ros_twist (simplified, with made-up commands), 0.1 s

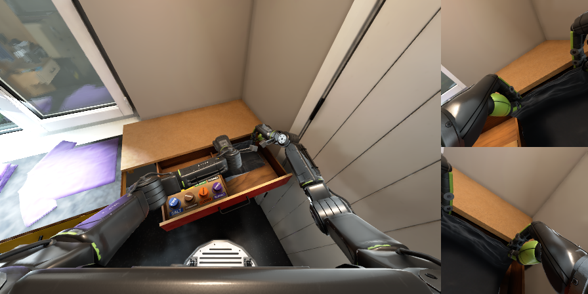R 655 -184 127, 30 25 -92, 87 33 37, 0, tips 14 38 125, 25 48 125, 7 50 127, -10 43 56, -22 41 51. L 587 -22 131, 39 1 -92, -87 -33 -38, 0, tips 16 -41 125, 26 -49 125, 6 -48 126, -10 -43 56, -22 -41 51. Base. Head 0 50. Camera 101 -1 716, 64 0 -77, 0 -100 0

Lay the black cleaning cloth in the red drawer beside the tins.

right_twist: {linear: {x: -0.083, y: -0.024, z: -0.041}, angular: {x: 0.01, y: 0.09, z: -0.01}}
right_gripper: {position: 0.000}
right_thumb: {thumb_x: 0.000, thumb_y: 0.000, thumb_z: 0.000}
right_index: {index_x: 0.000, index_y: 0.000, index_z: 0.000}
right_middle: {middle_x: 0.000, middle_y: 0.000, middle_z: 0.000}
right_ring: {ring_x: 0.000, ring_y: 0.000, ring_z: 0.000}
right_little: {little_x: 0.000, little_y: 0.000, little_z: 0.000}
left_twist: {linear: {x: -0.074, y: -0.033, z: -0.040}, angular: {x: -0.03, y: 0.11, z: -0.04}}
left_gripper: {position: 0.000}
left_thumb: {thumb_x: 0.000, thumb_y: 0.000, thumb_z: 0.000}
left_index: {index_x: 0.000, index_y: 0.000, index_z: 0.000}
left_middle: {middle_x: 0.000, middle_y: 0.000, middle_z: 0.000}
left_ring: {ring_x: 0.000, ring_y: 0.000, ring_z: 0.000}
left_little: {little_x: 0.000, little_y: 0.000, little_z: 0.000}
cmd_vel: {linear: {x: 0.000, y: 0.000}, angular: {z: 0.00}}
head: {pan: 0.00, tilt: 0.00}
